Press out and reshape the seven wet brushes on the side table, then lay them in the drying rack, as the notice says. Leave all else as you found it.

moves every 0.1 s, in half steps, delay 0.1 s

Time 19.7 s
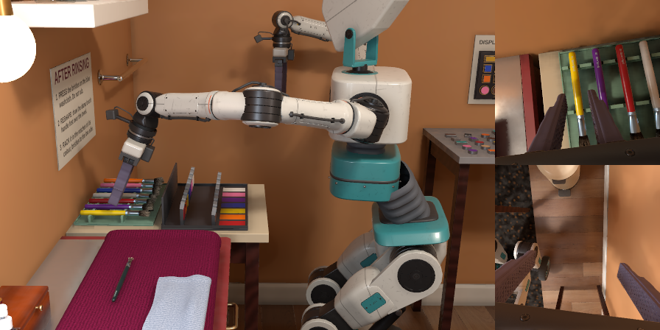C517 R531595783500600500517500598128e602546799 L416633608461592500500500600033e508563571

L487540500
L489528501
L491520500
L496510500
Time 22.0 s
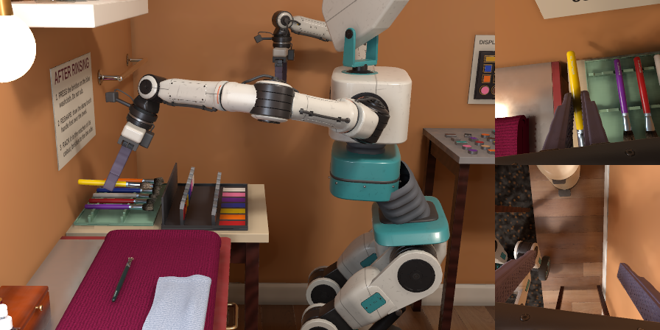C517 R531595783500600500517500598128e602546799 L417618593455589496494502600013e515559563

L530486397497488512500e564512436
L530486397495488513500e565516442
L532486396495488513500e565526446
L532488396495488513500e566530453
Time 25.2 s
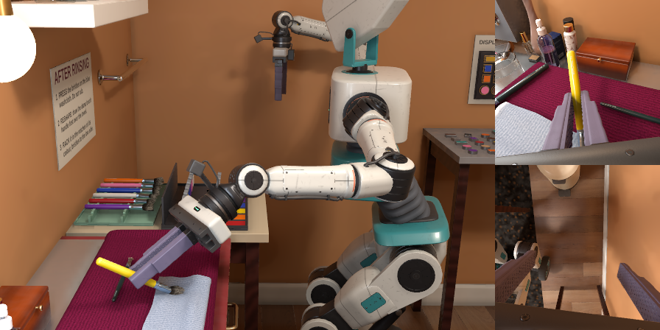C517 R531595783500600500517500598128e602546799 L451620478427553458450500587013e571590533

hold
hold
hold
hold
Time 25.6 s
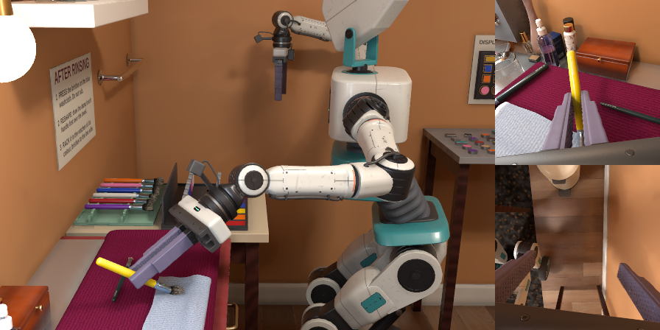C517 R531595783500600500517500598128e602546799 L451620478427553458450500587013e571590533

hold
hold
hold
hold
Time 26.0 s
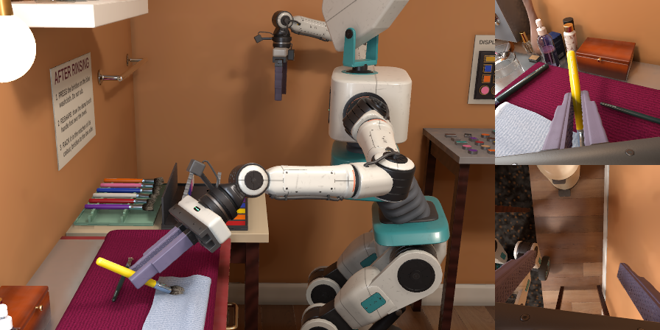C517 R531595783500600500517500598128e602546799 L451620478427553458450500587013e571590533

hold
hold
hold
hold
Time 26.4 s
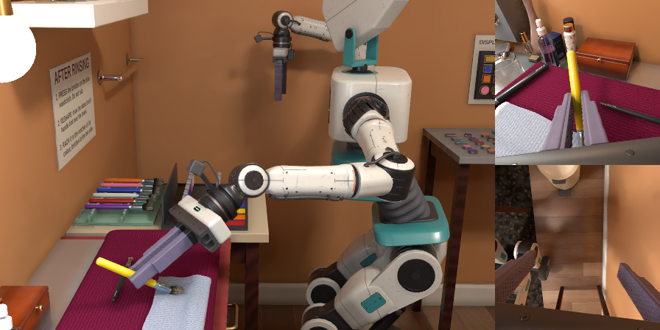C517 R531595783500600500517500598128e602546799 L451620478427553458450500587013e571590533

hold
hold
hold
hold
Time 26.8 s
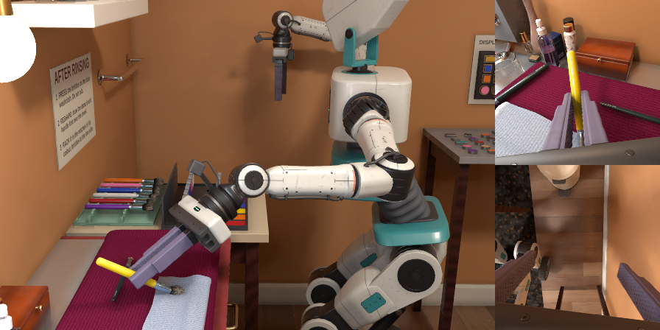C517 R531595783500600500517500598128e602546799 L451620478427553458450500587013e571590533

hold
hold
hold
hold
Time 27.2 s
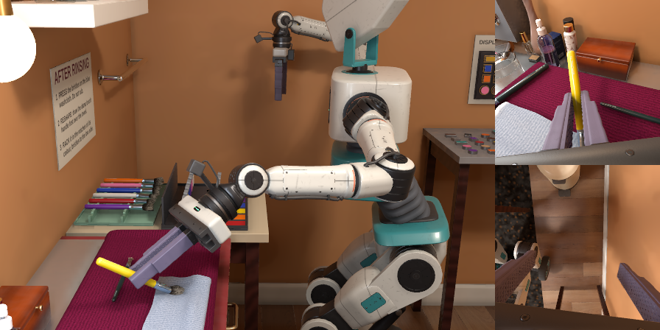C517 R531595783500600500517500598128e602546799 L451620478427553458450500587013e571590533

hold
hold
hold
hold
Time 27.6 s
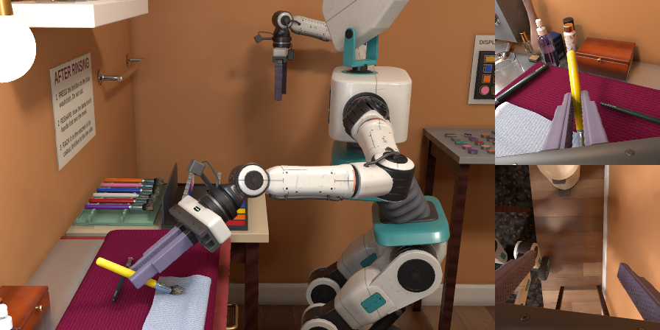C517 R531595783500600500517500598128e602546799 L451620478427553458450500587013e571590533

hold
hold
hold
hold
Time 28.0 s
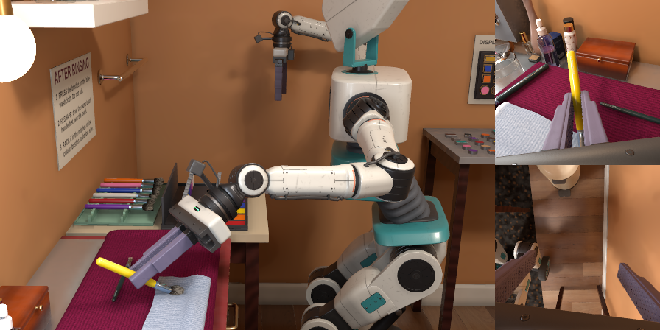C517 R531595783500600500517500598128e602546799 L451620478427553458450500587013e571590533

L500478500
L500456500
L501446506500502500500
L502450517500504500500
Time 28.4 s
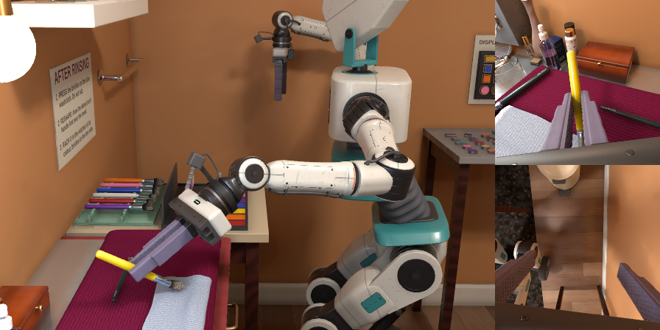C517 R531595783500600500517500598128e602546799 L451615478427553458450500587013e571589533

L505468542500510500500e512518503
L509490569500516500500
L515502591500520500500
L517508605500524500500e541528507
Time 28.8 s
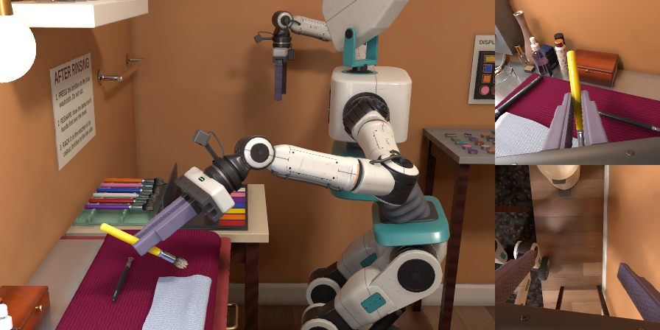C517 R531595783500600500517500598128e602546799 L452608488424553463456500590013e573592533

L518508611500526500500e540532509
L516508612502528499500e533524508
L518508611502528499500e533518508
L518508611502528499500e533516508
